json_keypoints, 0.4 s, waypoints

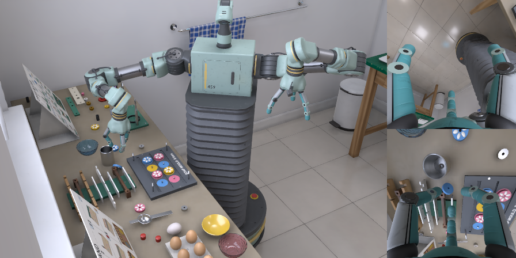R 383 -408 121, -2 -14 -99, -10 99 -14, 44, tips 0 -30 146, 26 15 147, -26 15 146. L 359 288 354, 0 0 -100, 34 -94 0, 142, tips 0 82 147, 71 -41 147, -71 -41 147. Base. Camera 1772 152 1200, -81 -14 -56, -16 99 -1
{"right": {"points": [386.2, -391.1, 239.3, 386.8, -439.5, 124.9, 380.1, -376.1, 116.2], "thumb": [0.0, -30.4, 146.3], "index": [25.7, 15.0, 146.8], "middle": [-26.1, 15.3, 146.4]}, "left": {"points": [359.0, 288.1, 474.0, 386.2, 212.1, 353.8, 331.1, 364.5, 354.2], "thumb": [0.0, 82.0, 146.6], "index": [71.1, -41.0, 146.5], "middle": [-71.1, -41.0, 146.5]}, "base": [0.0, 0.0, 0.000]}

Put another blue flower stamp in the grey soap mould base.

{"right": {"points": [426.6, -400.7, 230.3, 380.5, -435.0, 120.1, 426.5, -391.5, 106.3], "thumb": [0.0, -31.1, 146.5], "index": [26.0, 15.3, 146.5], "middle": [-26.2, 15.3, 146.4]}, "left": {"points": [359.1, 288.1, 474.0, 386.3, 212.1, 353.8, 331.2, 364.5, 354.1]}, "base": [-0.3, 0.0, 0.000]}
